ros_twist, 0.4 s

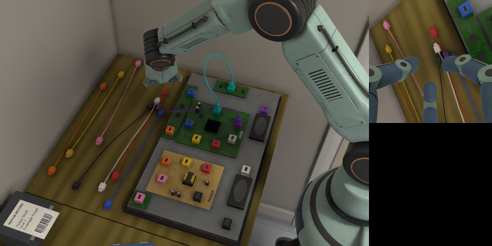R 556 -215 996, 19 -49 -85, -43 74 -52, 32, tips 0 -24 146, 21 12 146, -21 11 147. Base. Camera 187 667 1907, 21 -61 -76, -95 -33 0

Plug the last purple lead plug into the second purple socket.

twist: {linear: {x: 0.040, y: 0.007, z: -0.202}, angular: {x: 0.11, y: 1.00, z: 0.45}}
gripper: {position: 0.032}
thumb: {thumb_x: 0.000, thumb_y: 0.000, thumb_z: 0.000}
index: {index_x: 0.000, index_y: 0.000, index_z: 0.000}
middle: {middle_x: 0.000, middle_y: 0.000, middle_z: 0.000}
cmd_vel: {linear: {x: 0.000, y: 0.000}, angular: {z: 0.000}}
